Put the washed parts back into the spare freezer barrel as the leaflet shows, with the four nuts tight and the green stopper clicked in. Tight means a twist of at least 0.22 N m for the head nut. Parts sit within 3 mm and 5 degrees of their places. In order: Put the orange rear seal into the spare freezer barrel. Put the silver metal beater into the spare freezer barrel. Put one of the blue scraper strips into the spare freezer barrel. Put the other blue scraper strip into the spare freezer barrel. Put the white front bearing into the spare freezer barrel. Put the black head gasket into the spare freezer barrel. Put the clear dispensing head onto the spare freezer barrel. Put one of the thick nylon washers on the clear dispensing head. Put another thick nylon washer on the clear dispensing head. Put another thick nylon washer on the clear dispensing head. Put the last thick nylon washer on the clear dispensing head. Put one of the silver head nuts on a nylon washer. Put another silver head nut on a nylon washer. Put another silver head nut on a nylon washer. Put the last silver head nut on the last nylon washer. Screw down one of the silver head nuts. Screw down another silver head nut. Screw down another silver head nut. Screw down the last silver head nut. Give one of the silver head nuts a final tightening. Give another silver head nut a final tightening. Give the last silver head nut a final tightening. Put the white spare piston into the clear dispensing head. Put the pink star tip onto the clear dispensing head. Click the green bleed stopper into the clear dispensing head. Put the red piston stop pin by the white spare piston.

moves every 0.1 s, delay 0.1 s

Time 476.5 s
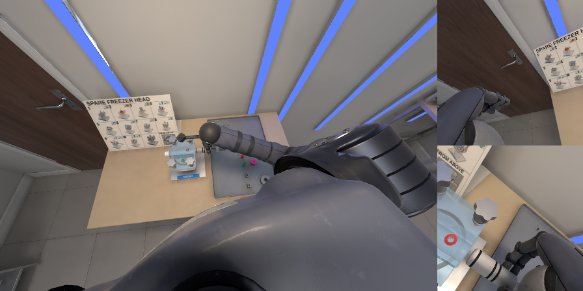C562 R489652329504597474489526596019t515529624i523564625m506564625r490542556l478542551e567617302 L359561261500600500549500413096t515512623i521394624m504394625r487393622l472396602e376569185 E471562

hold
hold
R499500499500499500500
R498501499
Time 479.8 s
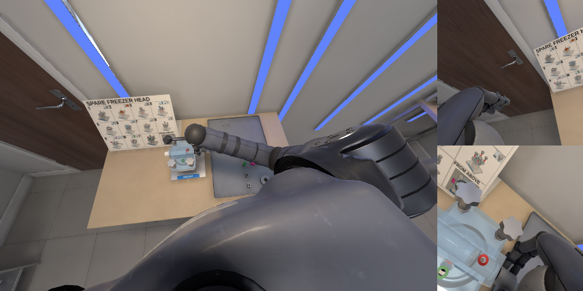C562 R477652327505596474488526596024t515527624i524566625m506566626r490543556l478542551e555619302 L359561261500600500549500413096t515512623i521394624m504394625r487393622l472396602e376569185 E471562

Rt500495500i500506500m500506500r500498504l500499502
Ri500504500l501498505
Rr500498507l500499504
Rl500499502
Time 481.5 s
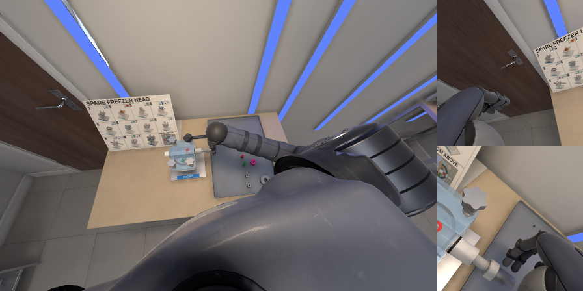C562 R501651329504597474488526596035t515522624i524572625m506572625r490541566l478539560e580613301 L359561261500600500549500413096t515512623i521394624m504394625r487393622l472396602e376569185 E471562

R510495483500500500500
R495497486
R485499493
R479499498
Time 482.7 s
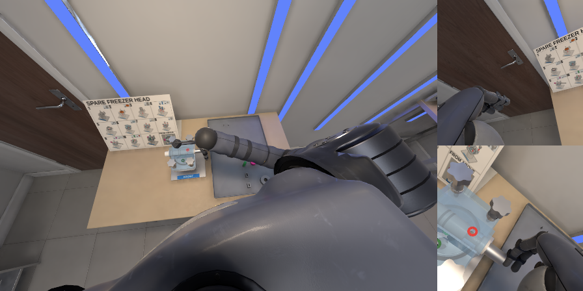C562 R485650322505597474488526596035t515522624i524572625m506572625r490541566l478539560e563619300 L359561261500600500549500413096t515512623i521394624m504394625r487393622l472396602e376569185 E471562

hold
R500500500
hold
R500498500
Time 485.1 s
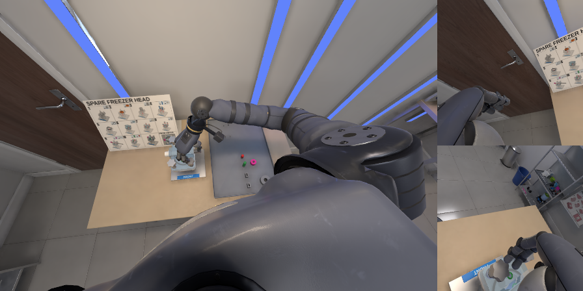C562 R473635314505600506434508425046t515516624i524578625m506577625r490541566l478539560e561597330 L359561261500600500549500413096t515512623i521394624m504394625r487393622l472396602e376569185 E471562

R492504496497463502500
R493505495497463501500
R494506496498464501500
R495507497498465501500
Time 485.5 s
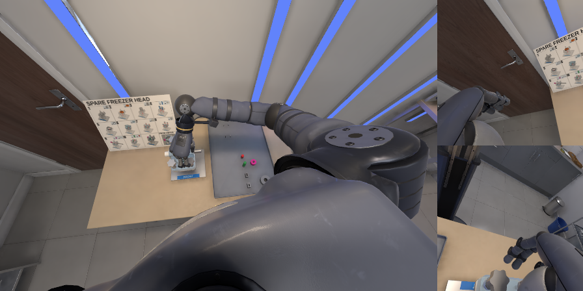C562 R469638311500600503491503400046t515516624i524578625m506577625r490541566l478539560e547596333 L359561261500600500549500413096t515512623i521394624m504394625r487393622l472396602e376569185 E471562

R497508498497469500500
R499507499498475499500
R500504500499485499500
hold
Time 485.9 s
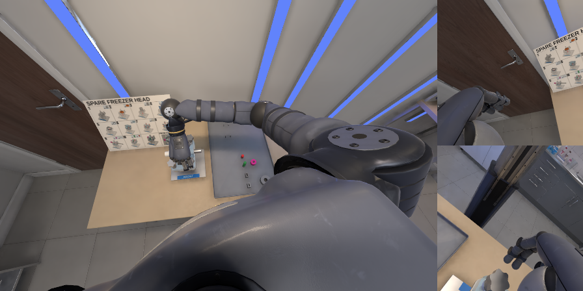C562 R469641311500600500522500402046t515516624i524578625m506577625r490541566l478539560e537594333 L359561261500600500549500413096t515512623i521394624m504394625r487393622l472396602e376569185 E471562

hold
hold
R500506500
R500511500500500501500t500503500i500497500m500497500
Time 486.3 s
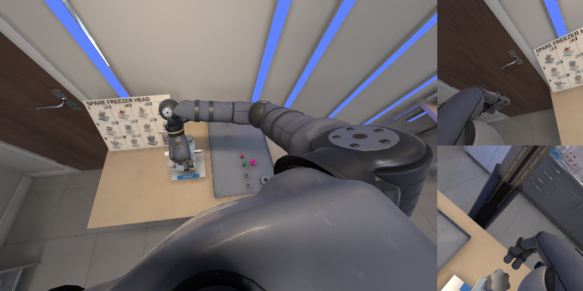C562 R469641311500600500521500402046t515516624i524578625m506577625r490541566l478539560e537594333 L359561261500600500549500413096t515512623i521394624m504394625r487393622l472396602e376569185 E471562

R500512499t501508499l500500499
R500510500t500502500
R500506500t500508499i499497500m500497500
Rt500498500i500499500m500500501l501500500
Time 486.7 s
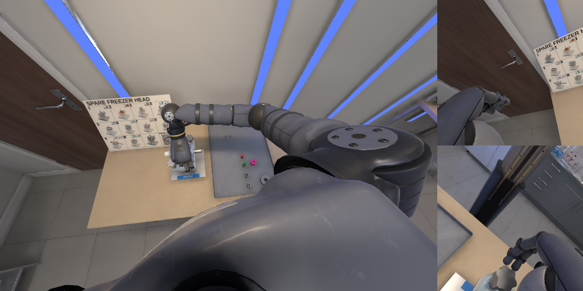C562 R469646311499600500522500402035t515523624i523574625m506573625r490541566l478539559e537596332 L359561261500600500549500413096t515512623i521394624m504394625r487393622l472396602e376569185 E471562

Rm500501500
Rt500501501i500496500m500496500
Rt500510501i500488500m500488500
Ri500488500
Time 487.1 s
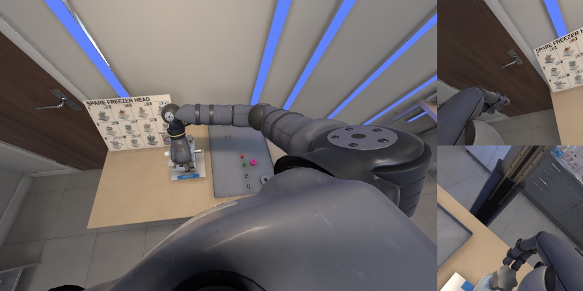C562 R469646311499600500522500402031t515524625i524570626m506570625r490541566l479539559e537596332 L359561261500600500549500413096t515512623i521394624m504394625r487393622l472396602e376569185 E471562

Rt500502499i500499499m500499499
Rt501512496i499496498m500497497r500500499l500501499
R500501501t502523492i498491496m500492495r500500497l500500497
Rt503528490i498487496m500488495
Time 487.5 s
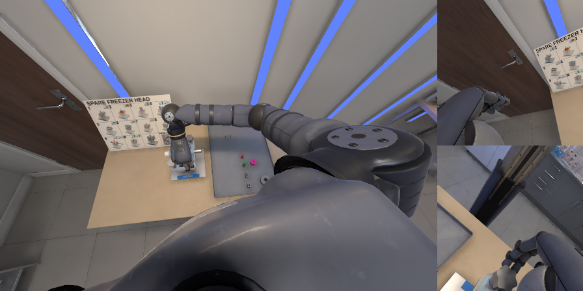C562 R469646311499600500521500402026t515527624i524568625m506568625r490541565l479539558e537596332 L359561261500600500549500413096t515512623i521394624m504394625r487393622l472396602e376569185 E471562

Rt502526491r500500497l501500497
Rt502526491i498485496m499487495r500500497l501501498
Rl501501498
Rr500500497l500500498
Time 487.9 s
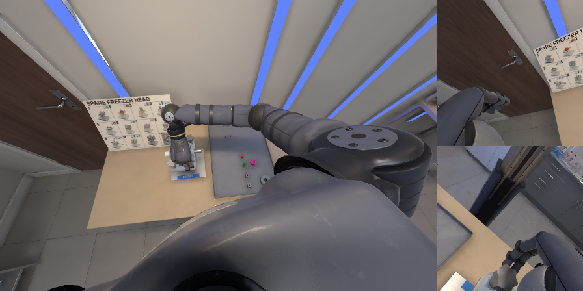C562 R469646311500600500521500402025t515527624i523568625m506567625r490541561l479540555e537596332 L359561261500600500549500413096t515512623i521394624m504394625r487393622l472396602e376569185 E471562

R500499499500504500500
R500500499500522500500m500488496r500500497l500500498
R500500500500542500500
R501500499500551500500t504527490m500492497r500501498l500501498
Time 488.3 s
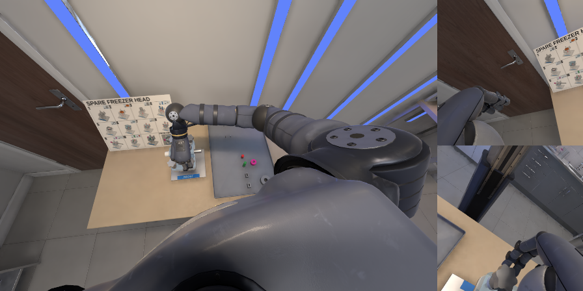C562 R469646311500600500489500401022t512528624i524567625m505563624r490540558l479540553e545598331 L359561261500600500549500413096t515512623i521394624m504394625r487393622l472396602e377569184 E471562

R502499499500550501500
R501499499500532501500t512526491r499501499l500501499
Rt517525492r499501499l500501499
Rt520524492m500490497
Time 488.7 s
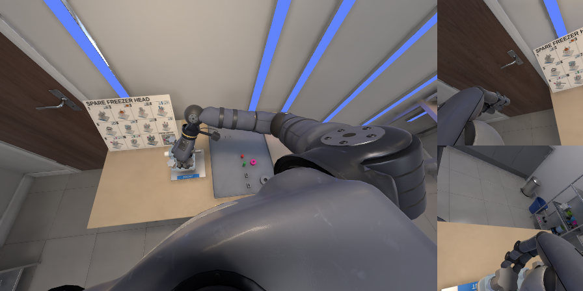C562 R468646311500600500446500416019t503530622i525565625m506565624r490542557l478541551e557601327 L359561261500600500549500413096t515512623i521394624m504394625r487393622l472396602e376569185 E471562

Rt521525492r500501499
Rt516519495i497491497m500493498
Rt505507499i499497499m500498499
Rt499500500i500501500m500501500r500499500
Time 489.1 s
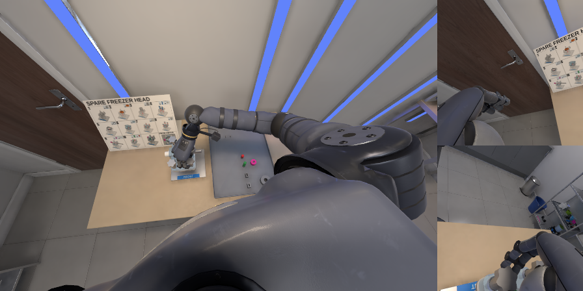C562 R469646311500600500446500416020t504529623i525566625m506564624r490542556l478541551e557601327 L359561261500600500549500413096t515512623i521394624m504394625r487393622l472396602e376569185 E471562

Rt499498500i500502500m500503500
Rt500497500i500503500m500504500
Rt501496500i500504500m500505500
Rt507489501i499509500m500508501r500499502l501498502
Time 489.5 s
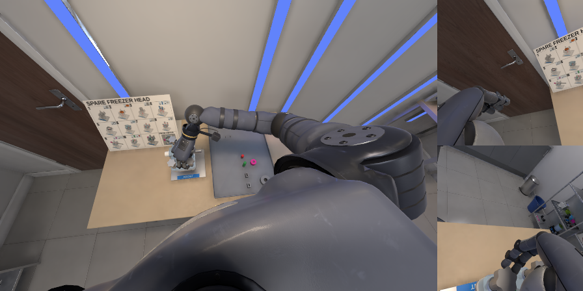C562 R469646311500600500445500416029t503525623i525570625m506569624r490541556l478541551e557601327 L359561261500600500549500413096t515512623i521394624m504394625r487393622l472396602e376569185 E471562

Rt509491501i499507500r500499506l500498505
Rt509494501i499504500r500499505
Rt506499501m500502500
Rr500500502l500501503
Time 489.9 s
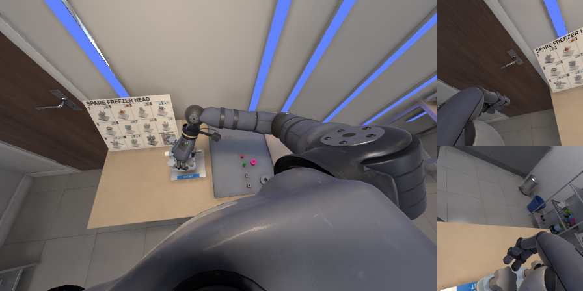C562 R469646311500600500445500417042t513517624i524576625m506575625r490540562l478539556e557601327 L359561261500600500549500413096t515512623i521394624m504394625r487393622l472396602e376569185 E471562

Rr500500502
Rt501500500m500501500r500500502l500500503
Rr500500502
Rt501500500r500500502l501500501
R500498500r500500502l501500501
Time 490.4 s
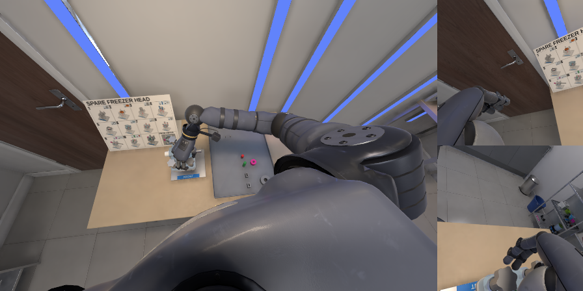C562 R469646311500600500445500417043t515518624i524575625m506576625r490540565l478540559e557601327 L359561261500600500549500413096t515512623i521394624m504394625r487393622l472396602e376569185 E471562

R500492500
R500485500l500499501
R501478500
R501474500
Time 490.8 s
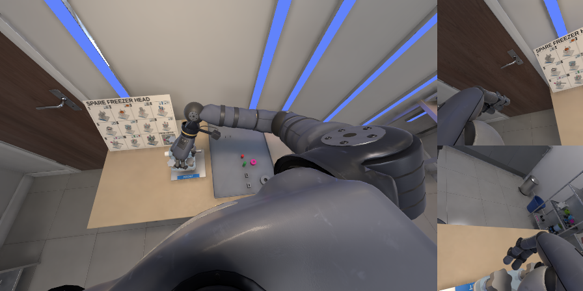C562 R469640311500600500445500417043t515518624i524575625m506576625r490540566l478539560e557600329 L359561261500600500549500413096t515512623i521394624m504394625r487393622l472396602e376569185 E471562

R500474500
R500478499
R500487500
hold
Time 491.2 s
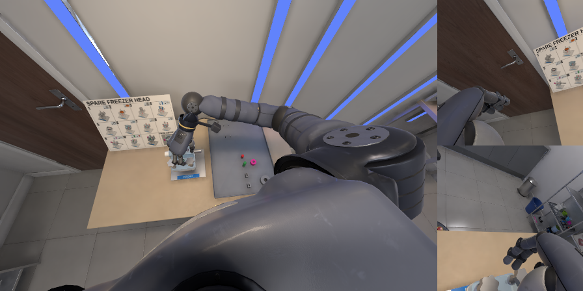C562 R469631311499600501445500417043t515518624i524575625m506576625r490540566l478539560e556597331 L359561261500600500549500413096t515512623i521394624m504394625r487393622l472396602e376569185 E471562

hold
hold
R500500499 B500500504
B500500514
B500500523
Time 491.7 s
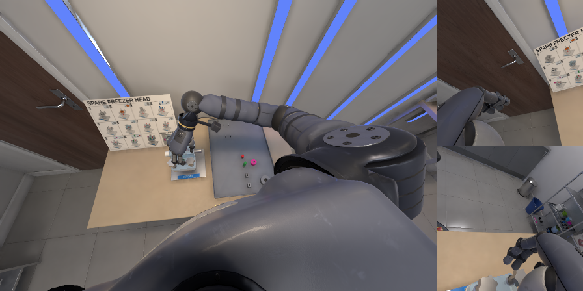C562 R469631311500600500445500417043t515518624i524575625m506576625r490540566l478539560e556597331 L359561261500600500549500413096t515512623i521394624m504394625r487393622l472396602e376569184 E471562

R499500499 B500500521
B499500513
B494500515
B487500529
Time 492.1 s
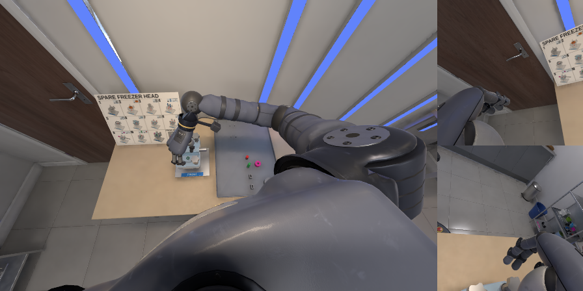C562 R469631310500600500445500417043t515518624i524575625m506576625r490540566l478539560e558597330 L359561261500600500549499413096t515512623i521394624m504394625r487393622l472396602e376569186 E471562

L502498497 B480499544
B474499556
R499498494 B471499561
L500500496 B471499563
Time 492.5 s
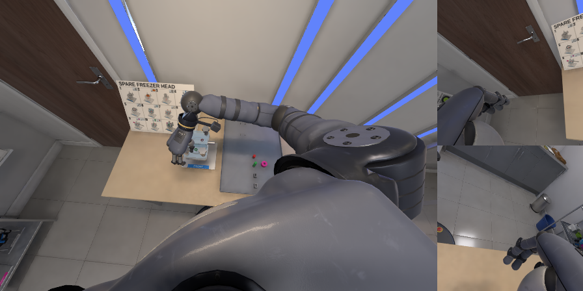C562 R469631311500600501445500416043t515518624i524575625m506576625r490540566l478539560e558597332 L359561261500600500549500413096t515512623i521394624m504394625r487393622l472396602e375569190 E471562

R501500501 B473499560
B477499551
B484499537
L500500503 B491500520
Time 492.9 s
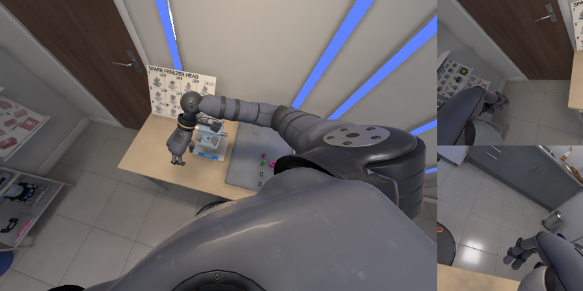C562 R468631311500600501445500416043t515518624i524575625m506576625r490540566l478539560e556597332 L359561261500600500549500413096t515512623i521394624m504394625r487393622l472396602e375570187 E471562

R500501503 L499501504
L499501506
hold
hold
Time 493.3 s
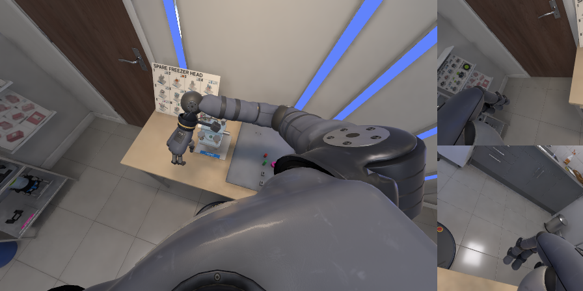C562 R469631311500600500445500417043t515518624i524575625m506576625r490540566l478539560e556597330 L359561261500600500549500413096t515512623i521394624m504394625r487393622l472396602e376569184 E471562

hold
hold
L500500499
hold
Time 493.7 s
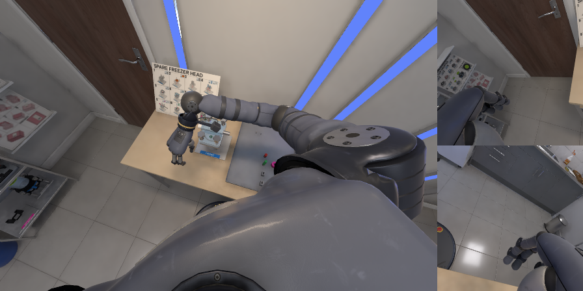C562 R469631311500600501445500417043t515518624i524575625m506576625r490540566l478539560e556597332 L359561261500600500549500413096t515512623i521394624m504394625r487393622l472396602e376569185 E471562

hold
hold
E491497
E468490
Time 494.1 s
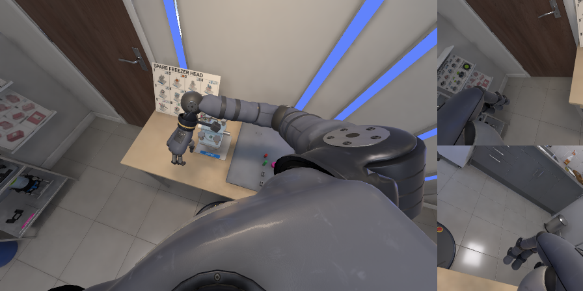C562 R468631310500600500446500416043t515518624i524575625m506576625r490540566l478539560e555597332 L358561260500600500549500413096t515512623i521394624m504394625r487393622l472396602e376569184 E471562

E442482
E427478
E435480
hold
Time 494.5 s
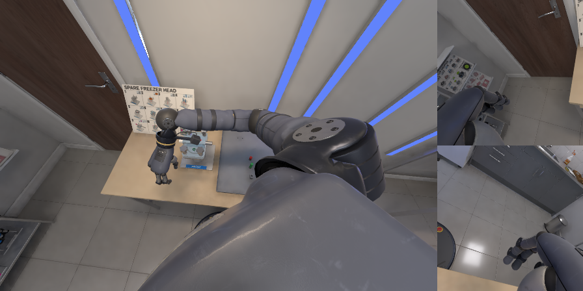C558 R450632298500600500469500405043t515518624i524575625m506576625r490540566l478539560e529598341 L357562220500600500570500429096t515512623i521394624m504394625r487393622l472396602e395570151 E456558

hold
hold
hold
hold
hold
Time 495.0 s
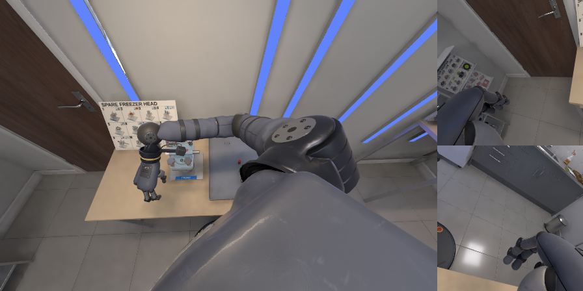C556 R446632294499600500476500403043t515518624i524576625m506576625r490540566l478539560e522599342 L359562210500600500575500434096t515512623i521394624m504394625r487393622l472396602e400571144 E452556

hold
Ri500501501
Rt500495501i499507502m500492497
Rt500484501i496518501m499476482
Rt500475500i493525499m499471466
Rt500475498i492522497m500478459
Ri495513497m501490468
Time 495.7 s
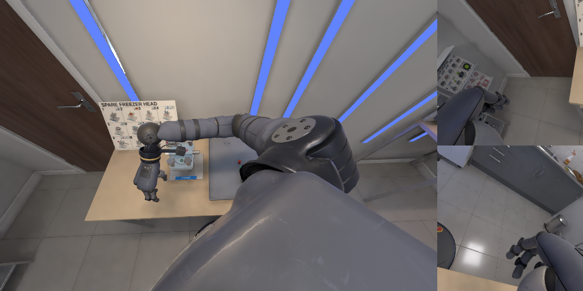C556 R446632294499600500476500403064t515495625i518601625m505546592r490540566l478539560e522599342 L359562210500600500575500434096t515512623i521394624m504394625r487393622l472396602e400571144 E452556

Rm501497487
Rm501499493
hold
Re500504496
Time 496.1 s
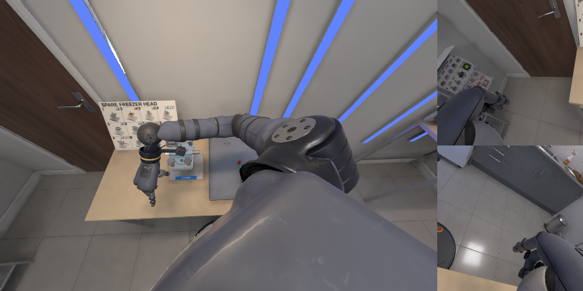C556 R446632294499600500476500403071t515488623i516606624m506543577r490540566l478539560e522599342 L359562210500600500575500434096t515512623i521394624m504394625r487393622l472396602e400571144 E452556

Re500515486
Re499524477
Re498526473
Re496525471
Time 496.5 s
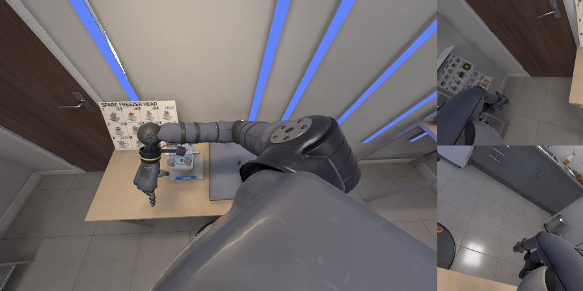C556 R446632294499600500476500403071t515488623i516606624m507543575r490540566l478539560e522607334 L359562210500600500575500434096t515512623i521394624m504394625r487393622l472396602e400571144 E452556

Re495523469
Re493521467
Re494514476
hold
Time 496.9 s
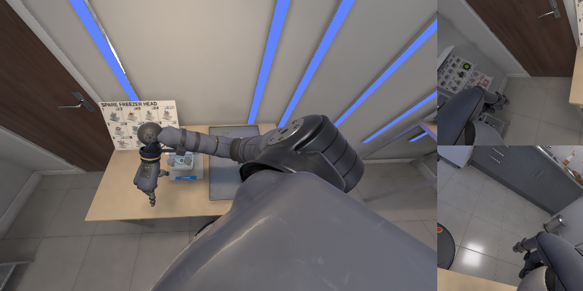C556 R446632294499600500476500403071t515488623i516606624m507543575r490540566l478539560e520616321 L359562210500600500575500434096t515512623i521394624m504394625r487393622l472396602e400571144 E452556

hold
hold
R509498506500505498500t500512502i499494502e510497508
R520496512499510496500t500517502i499489502e524493518
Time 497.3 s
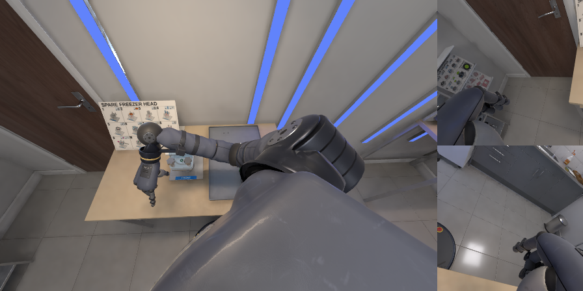C556 R447632295501600500473500404069t515490623i515605624m507543575r490540566l478539560e521616322 L359562210500600500575500434096t515512623i521394624m504394625r487393622l472396602e401571144 E452556

R531499518497514494500i499488501e539488524
R538504523496518492500t500511500i500489500e548490519
R542507526495520492500t500510499i500491499
R544509526495520492500t500510500i500489500
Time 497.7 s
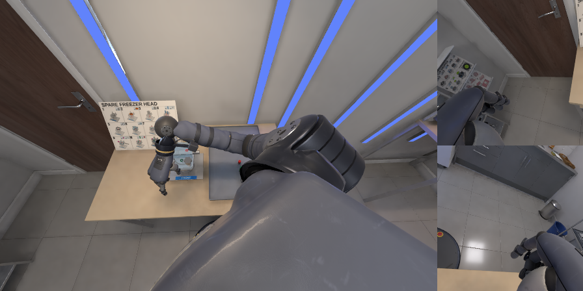C556 R460633302509599495453500412046t515506625i515591625m507543575r490540566l478539560e541612329 L359562210500600500575500434096t515512623i521394624m504394625r487393622l472396602e400571144 E452556

R543511526494520492500t500505500i500489500
R543512526494521492500t500504500i500494500
R543513526493521492500t500499500i500499500e553484491
R544514526493520493500t501507499i501493499m500500498r500500499l501500499e550483487
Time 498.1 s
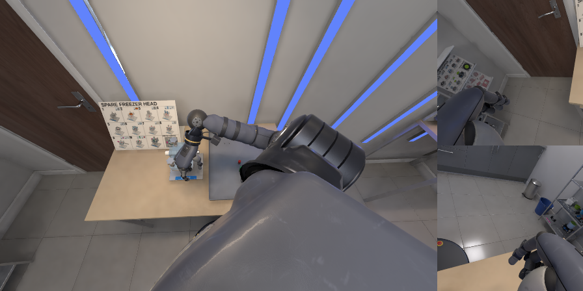C556 R482638315518596479425500434032t515514625i515580625m507543575r490540566l478539560e565606328 L359562210500600500575500434096t515512623i521394624m504394625r487393622l472396602e400571144 E452556

R544515526492520494500t500501500i500498500m500500499r500500501l501500500
R544516525492520495500t501507499i501492499r500500499l500500499
R544517525492520495500t500498500i500502500m500500501r500500501l500501500
R544518525491521496500l500501500e529490477
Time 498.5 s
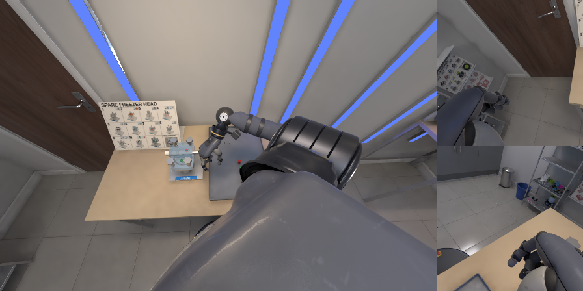C556 R499644324517592464410500457026t515518624i515574625m507543574r490540566l479539559e584597321 L359562210500600500575500434096t515512623i521394624m504394625r487393622l472396602e400571144 E452556

R544519525491521497500l500500501e521499472
R544520524491520497500e516500474
R544521523491520498500l500499500
R543523522490520499500
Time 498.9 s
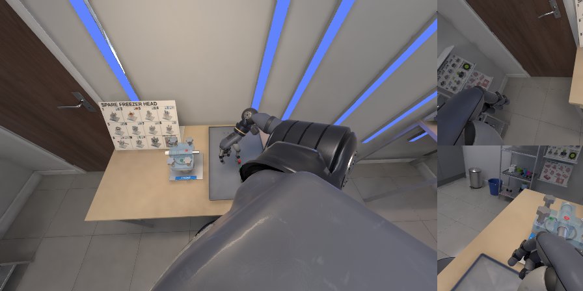C556 R518652335506585448401500487030t515515624i515578625m507543574r490540566l478539560e593597310 L359562210500600500575500434096t515512623i521394624m504394625r487393622l472396602e400571144 E452556

R543525521490520500500
R542527520491520500500
R540531518491520501500
R538534515490520502500
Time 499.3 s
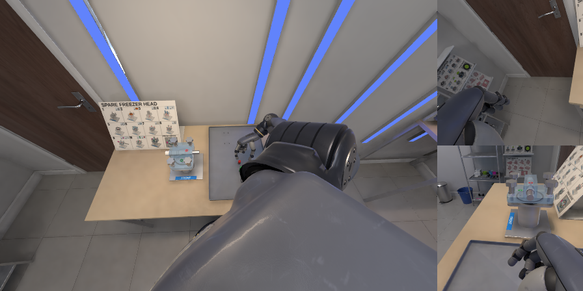C556 R538664345484575436403499523030t515515624i515578625m507543574r490540566l478539560e592599305 L359562210500600500575500434096t515512623i521394624m504394625r487393622l472396602e400571144 E452556

R532538511491519503500
R524541505492518503500
R511538498494514502500
R501530494496510501500
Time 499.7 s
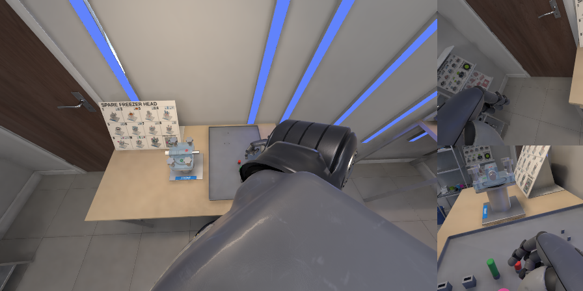C556 R548680347463565434413500548030t515515624i515578625m507543574r490540566l478539560e584606306 L359562210500600500575500434096t515512623i521394624m504394625r487393622l472396602e400571144 E452556

R498516495
R499505497500501500500
R499501500
hold
